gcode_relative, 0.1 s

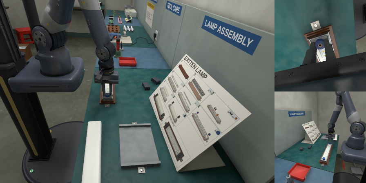R 317 -119 51, 0 0 -100, -100 4 0, 21. Base. Camera 348 -780 527, 15 81 -57, 99 -12 9

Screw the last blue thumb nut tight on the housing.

G91 G1 X0.0 Y0.0 Z0.0 A0.2 B0.1 C-12.7 S0.0
